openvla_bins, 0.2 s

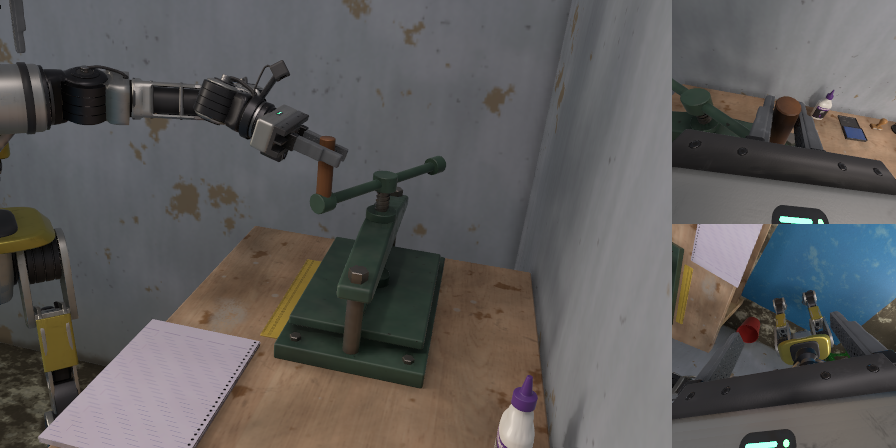R -478 -235 805, -7 91 40, -85 15 -50, 110. L 0 -105 954, 90 42 -10, -27 37 -89, 25. Camera 624, 8 -91 -40

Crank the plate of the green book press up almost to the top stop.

128 128 128 128 128 128 255 161 138 110 128 128 128 32
